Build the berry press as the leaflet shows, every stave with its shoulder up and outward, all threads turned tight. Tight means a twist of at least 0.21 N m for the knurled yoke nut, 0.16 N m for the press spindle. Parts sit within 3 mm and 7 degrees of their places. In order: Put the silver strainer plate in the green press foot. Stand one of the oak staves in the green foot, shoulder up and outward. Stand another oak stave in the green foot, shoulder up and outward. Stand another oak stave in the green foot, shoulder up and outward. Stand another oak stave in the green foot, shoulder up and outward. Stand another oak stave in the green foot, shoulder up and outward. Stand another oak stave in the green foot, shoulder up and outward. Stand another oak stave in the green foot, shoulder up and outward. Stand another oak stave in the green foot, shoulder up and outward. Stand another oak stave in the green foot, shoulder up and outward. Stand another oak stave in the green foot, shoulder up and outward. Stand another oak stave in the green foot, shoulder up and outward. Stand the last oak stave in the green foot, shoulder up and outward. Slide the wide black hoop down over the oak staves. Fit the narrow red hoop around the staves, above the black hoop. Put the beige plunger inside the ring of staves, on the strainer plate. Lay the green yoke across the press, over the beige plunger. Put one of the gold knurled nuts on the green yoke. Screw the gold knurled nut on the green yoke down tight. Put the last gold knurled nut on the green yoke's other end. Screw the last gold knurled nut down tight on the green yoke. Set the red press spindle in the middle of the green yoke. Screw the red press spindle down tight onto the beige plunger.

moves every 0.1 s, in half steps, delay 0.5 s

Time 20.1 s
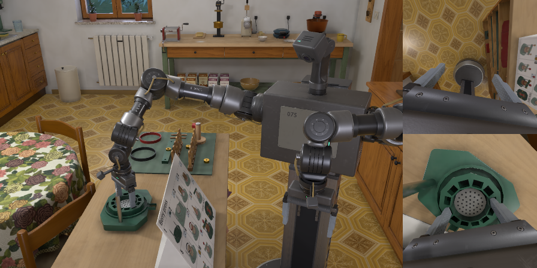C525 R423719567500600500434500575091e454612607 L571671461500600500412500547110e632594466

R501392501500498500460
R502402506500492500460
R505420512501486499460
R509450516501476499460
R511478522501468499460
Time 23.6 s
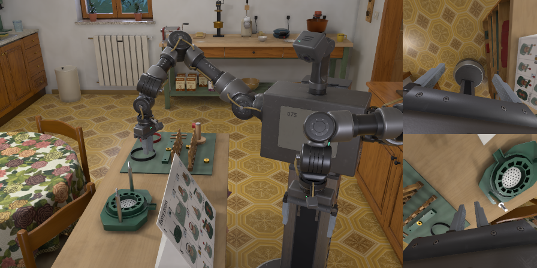C525 R444686608500600500457500410022e478584650 L571671461500600500412500547110e632594466

R514506528500462500500
R515506526500462500500
R515506526500462500500
R515506529500462500500
R515506529500460500500
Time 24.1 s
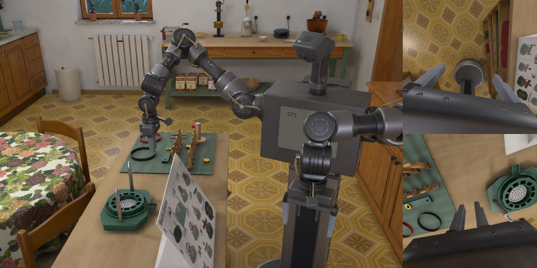C525 R448688615500600500492500400022e482582654 L571671461500600500412500547110e632594466

R514506528500460500500
R514506528500462500500
R514506528500462500500
R515506529500460500500
R514506528500460500500
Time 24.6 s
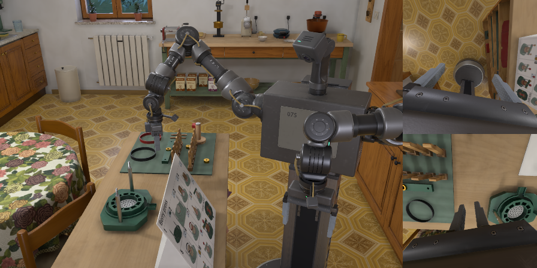C525 R452689623500600500528500404022e486581658 L571671461500600500412500547110e632594466

R514506528500462500500
R515506526500462500500
R515506526500462500500
R515506529500462500500
R515506529500462500500
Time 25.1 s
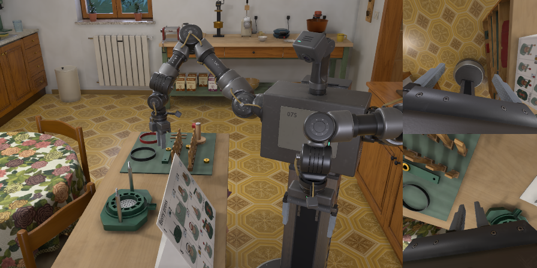C525 R455691630500600500561500421022e491580661 L571671461500600500412500547110e632594466

R514506528500462500500
R514506528500460500500
R514508528500460500500
R514514528500462500500
R515520526500464500500
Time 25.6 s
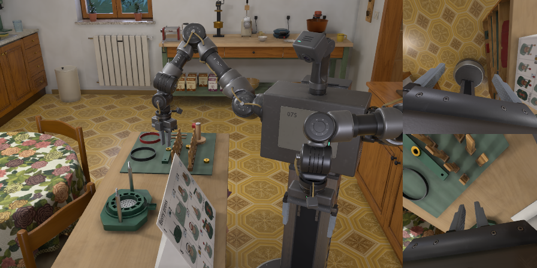C525 R459693638501600500584500446022e495579665 L571671461500600500412500547110e632594466

R513530523500468500500
R510538518500474500500
R505534512500484500500
R501524504
R500514500
